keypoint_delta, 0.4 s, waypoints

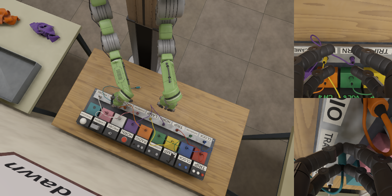R -233 1171 269, -44 90 2, -6 0 -100, 0, tips 18 -4 145, 18 5 146, -18 8 145, -18 -11 145. L 118 1024 213, 0 100 0, 91 0 -40, 24, tips 18 20 147, 18 -20 147, -18 -20 147, -18 20 147. Base. Camera 1237, 0 97 25, 100 0 0

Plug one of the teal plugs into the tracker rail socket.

R499510502503501500503501500t500525484i500464473m500466478r500536477 L500500500503500498495500501t500500500i500501500m500500500r500501500 B500500500
